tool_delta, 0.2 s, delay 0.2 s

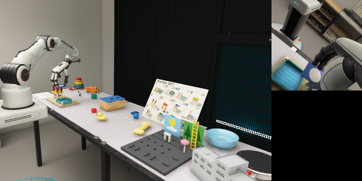R -610 431 1792, -1 100 -1, -65 -2 -76, 47, tips 21 32 176, 33 102 178, 9 100 178, -14 61 79, -31 59 72. Base. Camera 587, 1 25 97, 100 -3 0

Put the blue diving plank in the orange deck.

R500500500500500500506t500496500i500504500m500503500r500500500l501500500
